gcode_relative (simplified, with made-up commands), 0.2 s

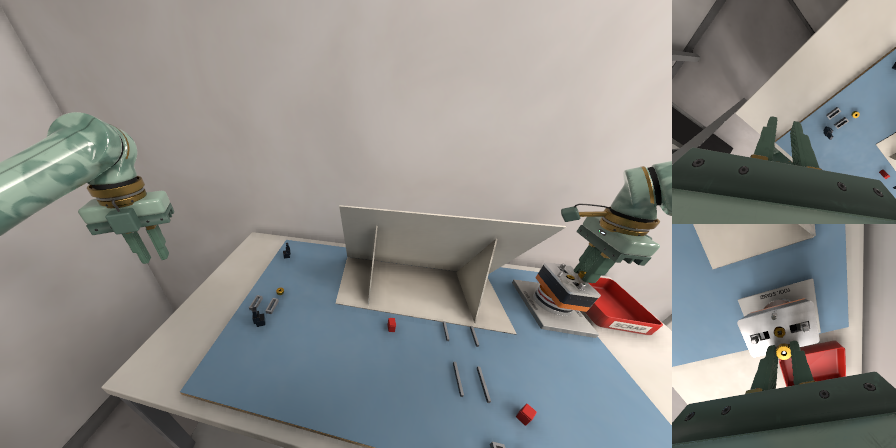R 473 -628 133, -1 0 -100, 93 -36 -1, 19. L 576 298 209, 0 0 -100, 25 -97 0, 20. Base. Head -8 31. Camera 178 -13 491, 85 -12 -52, -14 -99 0

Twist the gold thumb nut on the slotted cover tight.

T1 G91 G1 X0.0 Y0.0 Z0.0 A-0.4 B-0.1 C-23.4 S0.0
